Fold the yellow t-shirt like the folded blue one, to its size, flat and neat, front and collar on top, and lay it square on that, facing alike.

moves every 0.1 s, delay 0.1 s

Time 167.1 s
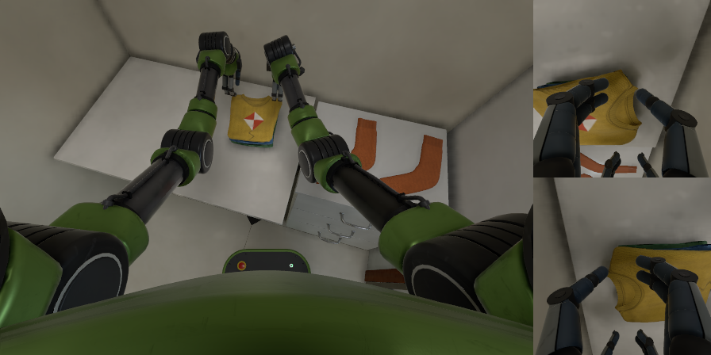C566 R513672414500600500486500401039t500472645i512527647m488527647e536623314 L470672421500600500533500594038t500528646i512473647m488473646e454621318

R499515497500502500500m500501500 L500515497t500501500
R500516497i500502500m500502500 L500514498500498500500t500502500i500498500m500498500
R500515498t500499500 L500514498
R500515498501501500500t500498500m500502500 L501515498t500502500i500498500m500498500
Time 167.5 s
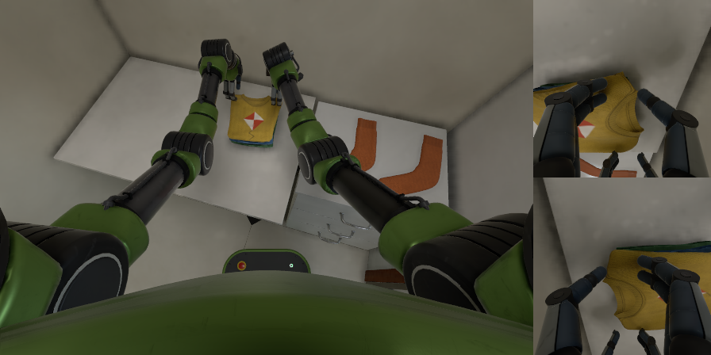C566 R513677414500600500484500401042t500470645i512529647m488529647e535623313 L470677420500600500531500595042t500530646i512471647m488471647e454622317

R500515498500502500500i500501500 L501515498501499500500
R500514498t500499500 L501515498500498500500
R500512499500502500500 L500512499
R500509499 L500509499
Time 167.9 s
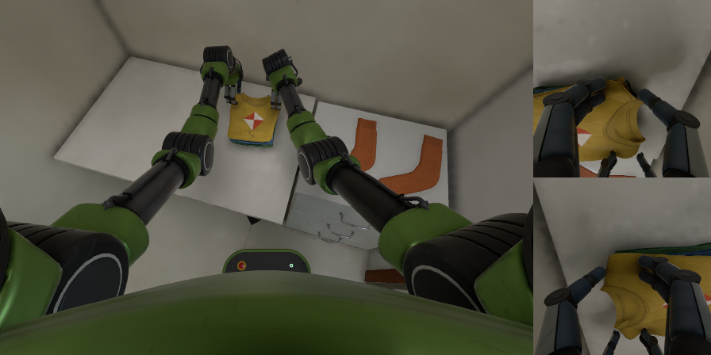C566 R513682413500600500482500402045t500468645i512530647m488530647e535623313 L470682420500600500530500595045t500532646i512470647m488470646e455622317

R501506499
L500504498
hold
Ri500501500
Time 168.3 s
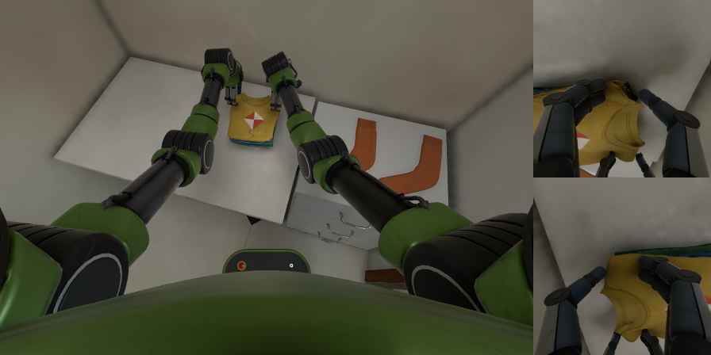C566 R513683414500600500482500402045t500468645i512530647m488530646e535623314 L470684421500600500529500596045t500532646i512470647m488470646e455621318

Rm500501501 Lm500499501
hold
Rt500502500i500498500m500498501 Lt500498500i500502500m500502501
R500503497499500500500t500507499i500495499m500496500 L500503497t500495499i500504499m500502500
R500503496t500513497i500490498m500491499 L499503496t500497500i500503500m500502501
R500503496498500500500t500518495i500486497m500486497 L499502495t500499500i500501500m500500501
